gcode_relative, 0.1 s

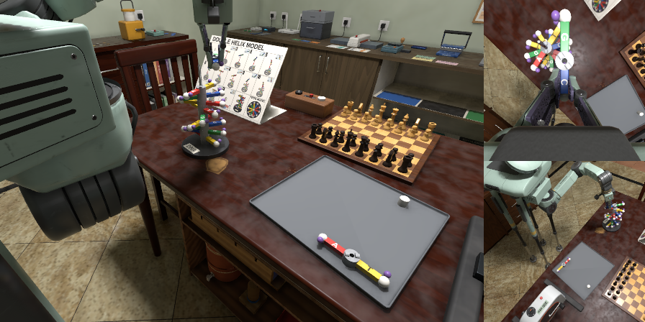R 674 121 305, 20 14 -97, 59 -81 0, 13. Base. Camera 107 -290 461, 72 42 -56, 51 -86 1

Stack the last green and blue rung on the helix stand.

G91 G1 X0.0 Y15.0 Z0.4 A0.0 B0.0 C0.0 S0.3
